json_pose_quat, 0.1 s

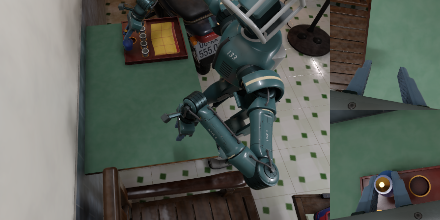R 534 -297 133, 52 3 -85, 7 -100 0, 23. L 365 291 165, 20 0 -98, -8 -100 -1, 46. Base. Camera 487 718 1067, -8 -51 -86, -99 14 1
{"right": {"position": [0.534, -0.297, 0.133], "rotation": [0.008, -0.962, -0.033, -0.270], "gripper": 0.023}, "left": {"position": [0.365, 0.291, 0.165], "rotation": [0.003, -0.994, 0.038, -0.101], "gripper": 0.046}, "base": [0.000, 0.000, 0.000]}

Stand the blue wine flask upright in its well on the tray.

{"right": {"position": [0.523, -0.343, 0.127], "rotation": [0.005, -0.963, -0.022, -0.270], "gripper": 0.000}, "left": {"position": [0.364, 0.291, 0.165]}}
